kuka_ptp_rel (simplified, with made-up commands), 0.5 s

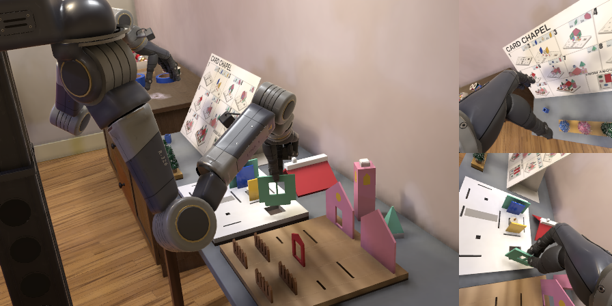R joints 50 31 -64 104 52 -84 -34, 441 -104 113, 1 0 -100, 46 89 0, 0, tips 15 37 125, 24 50 126, 6 53 125, -10 42 58, -21 41 52. L joints 99 39 -49 120 42 -101 4, 331 469 224, 0 0 -100, -91 -43 0, 96, tips 15 12 123, 21 -106 124, 4 -106 125, -13 -107 122, -28 -104 102. Torso joints 617. Base. Camera -2 -1113 635, 29 88 -39, 93 -35 -9

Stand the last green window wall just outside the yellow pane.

R: PTP_REL {A1 -14.59, A2 6.85, A3 0.03, A4 -7.51, A5 8.02, A6 2.73, A7 -6.13}
L: PTP_REL {A1 -0.04, A2 0.16, A3 0.13, A4 0.09, A5 0.16, A6 -0.16, A7 0.11}
SET_torso({t1 -0.8})
